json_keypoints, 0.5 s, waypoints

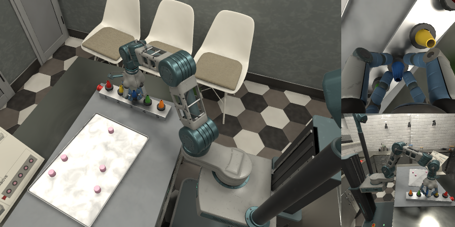R 573 -244 78, 0 0 -100, -30 -95 0, 34, tips 0 -27 156, 27 0 157, 0 26 157, -27 0 157. Base. Camera 228 496 993, 13 -59 -79, -96 -28 5
{"arm": {"points": [573.2, -243.7, 197.9, 581.1, -217.5, 77.9, 564.9, -269.6, 77.8], "thumb": [0.0, -27.2, 156.3], "index": [27.0, 0.0, 156.8], "middle": [0.0, 26.3, 156.9], "ring": [-26.7, 0.0, 157.2]}, "base": [0.0, 0.0, 0.000]}

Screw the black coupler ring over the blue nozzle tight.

{"arm": {"points": [572.2, -243.2, 197.2, 591.7, -238.1, 77.2, 553.0, -247.7, 77.2], "thumb": [0.0, -25.0, 155.5], "index": [22.3, 0.0, 154.6], "middle": [0.0, 20.1, 155.0], "ring": [-20.5, 0.0, 155.0]}}
